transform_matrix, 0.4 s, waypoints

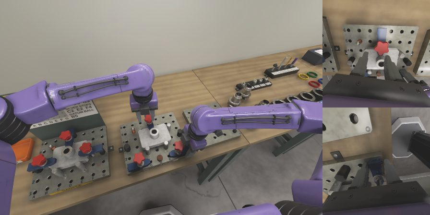R 362 -161 15, -2 17 -98, -99 -13 0, 42. L 484 -12 115, 3 0 -100, -2 -100 0, 42. Base. Camera 126 -13 588, 64 -11 -76, -17 -99 0
right matrix: 0.130 -0.991 -0.022 0.362 -0.976 -0.132 0.172 -0.161 -0.173 0.000 -0.985 0.015; gripper: 0.042
left matrix: 0.999 -0.024 0.029 0.484 -0.024 -1.000 0.001 -0.012 0.029 -0.002 -1.000 0.115; gripper: 0.042
base: 0.000 0.000 0.000

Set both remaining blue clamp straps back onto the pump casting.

right matrix: 0.128 -0.992 -0.022 0.362 -0.977 -0.130 0.170 -0.162 -0.171 0.000 -0.985 0.015
left matrix: 0.445 0.895 0.027 0.449 0.893 -0.446 0.053 0.012 0.059 0.000 -0.998 0.115
